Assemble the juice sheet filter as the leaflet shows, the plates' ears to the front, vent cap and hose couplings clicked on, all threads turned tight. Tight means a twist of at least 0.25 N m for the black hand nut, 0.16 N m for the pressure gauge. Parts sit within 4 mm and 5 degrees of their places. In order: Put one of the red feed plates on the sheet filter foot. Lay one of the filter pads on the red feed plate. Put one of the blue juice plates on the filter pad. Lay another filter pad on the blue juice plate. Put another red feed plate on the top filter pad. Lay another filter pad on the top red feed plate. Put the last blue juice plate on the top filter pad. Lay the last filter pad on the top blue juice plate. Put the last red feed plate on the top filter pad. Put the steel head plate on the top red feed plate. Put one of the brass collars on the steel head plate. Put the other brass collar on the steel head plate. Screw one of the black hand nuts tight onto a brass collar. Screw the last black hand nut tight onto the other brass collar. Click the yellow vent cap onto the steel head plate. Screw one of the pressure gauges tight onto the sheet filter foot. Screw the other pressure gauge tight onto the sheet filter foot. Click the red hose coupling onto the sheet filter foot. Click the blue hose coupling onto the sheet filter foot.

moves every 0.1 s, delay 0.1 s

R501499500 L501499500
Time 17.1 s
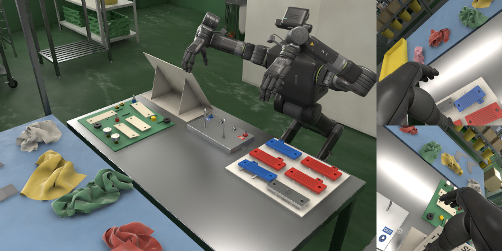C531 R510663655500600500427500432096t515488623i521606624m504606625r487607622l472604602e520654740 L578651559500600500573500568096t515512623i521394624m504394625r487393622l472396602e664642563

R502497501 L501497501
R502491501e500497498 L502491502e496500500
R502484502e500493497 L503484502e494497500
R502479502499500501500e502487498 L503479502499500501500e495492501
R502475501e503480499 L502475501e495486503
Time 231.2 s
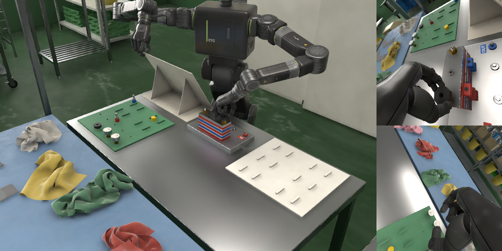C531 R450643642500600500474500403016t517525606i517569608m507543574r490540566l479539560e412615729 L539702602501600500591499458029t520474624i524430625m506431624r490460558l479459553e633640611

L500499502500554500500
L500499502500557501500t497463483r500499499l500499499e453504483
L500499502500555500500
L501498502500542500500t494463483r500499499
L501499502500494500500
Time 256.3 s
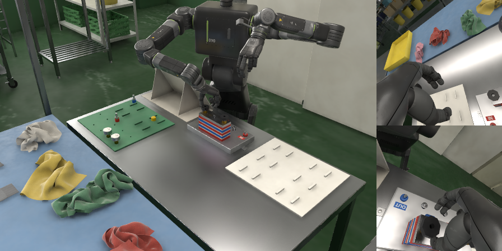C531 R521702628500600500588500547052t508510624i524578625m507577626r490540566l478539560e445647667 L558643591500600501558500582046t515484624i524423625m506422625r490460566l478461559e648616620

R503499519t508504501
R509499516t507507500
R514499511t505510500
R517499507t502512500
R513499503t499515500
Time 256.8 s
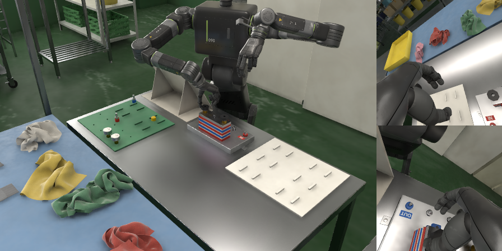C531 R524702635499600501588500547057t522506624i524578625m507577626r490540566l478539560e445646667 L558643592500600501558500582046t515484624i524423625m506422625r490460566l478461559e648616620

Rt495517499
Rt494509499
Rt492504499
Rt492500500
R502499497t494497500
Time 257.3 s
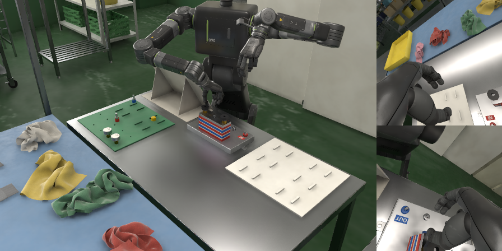C531 R527702636499600501588500547038t517524623i524578625m507577626r490540566l478539560e446647666 L558643592500600501558500582046t515484624i524423625m506422625r490460566l478461559e648616620

R507499493t495494501
R509500488t495492501
R506500484t495491501
R504500483t494489501
R507500489t498488501
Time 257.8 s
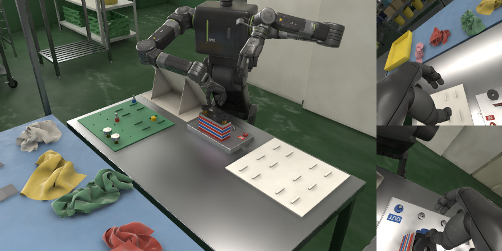C531 R530702631500600501588500547039t512523624i524578625m507577626r490540566l478539560e451647663 L558643592500600500558500582046t515484624i524423625m506422625r490460566l478461559e648616620

R503500489t500489500
R494500485t503498500
R482499484t504503500e499496499
R475499490e491495504
R472497501
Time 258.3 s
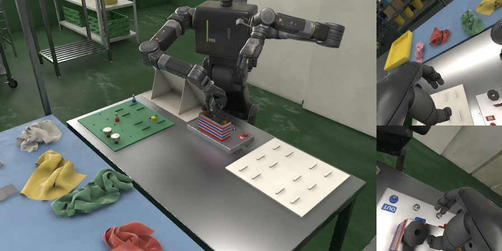C531 R526702623500600501588500547047t514515624i524578625m507577626r490540566l478539560e452646662 L558643592500600501558500582046t515484624i524423625m506422625r490460566l478461559e648616620

R473496512
R481496516500491500500
R491498510500477500500
R499499503500466500500e524494482
R502499500500461500500
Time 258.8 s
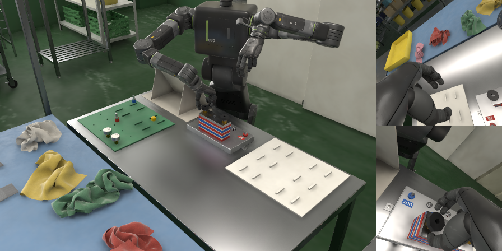C531 R518702627500600500577500564047t515516625i524578625m507577626r490540566l478539560e451645662 L558643592500600500558500582046t515484624i524423625m506422625r490460566l478461559e648616620

R501499501500461500500
R500499502500460500500
R499499502500469501500
R499499502500484501500
hold
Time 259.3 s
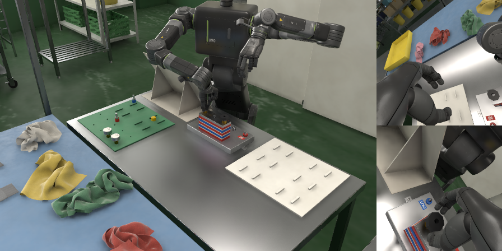C531 R518702627500600501525499597047t515516625i524578625m507577626r490540566l478539560e463643655 L558643592500600501558500582046t515484624i524423625m506422625r490460566l478461559e648616620

R499499501
hold
Rt500503500i500497500m500497500
Rt500508500i500491500m500491500
Rt500512500i500488500m500487500
Rt500512500i500488500m500488500
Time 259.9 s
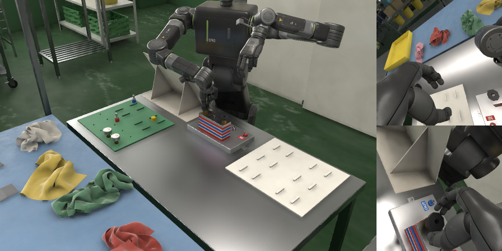C531 R518702627500600501524499597036t515520625i524572626m507571626r490540566l478539560e463643655 L558643592500600501558500582046t515484624i524423625m506422625r490460566l478461559e648616620

Rt501507498i499498499m499497498
Rt502524492i498492496m499491494r500501498l500500498
Rt504539484i497484494m499483491r500500497l501500497
Rt504541482i497481493m499481491r500500497
R500498502500503500500t504541482i497479493m499479491r500500497l501501497
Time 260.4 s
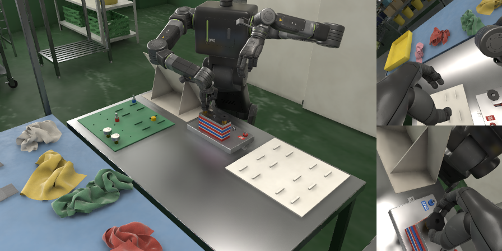C531 R518702627499600501524499597030t516524624i524569625m506569625r490540563l479539557e463643655 L558643591500600501558500582046t515484624i524423625m506422625r490460566l478461559e648616620

R500498502500522500500r500500497e484501508
R501498502499543500500m500478491r500500497l501500498
R501498502499554500500r500500497l500500498e459506524
R501498501500556499500
R501498501500557499500i497480494r500501497l500500498e459503531
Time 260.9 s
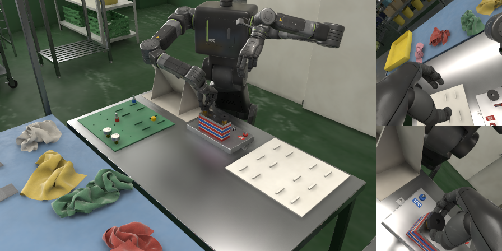C531 R518702627499600501580501560029t511524624i524568625m506569625r490540559l479540554e448646664 L558643592500600501558500582046t515484624i524423625m506422625r490460566l478461559e648616620

R501498500499556499500
R501498499499554500500t511541482l500501498
R500498499499549500500e474490523
R500497498499540499500t514541482i497482494r500501499
R500497498499527499500
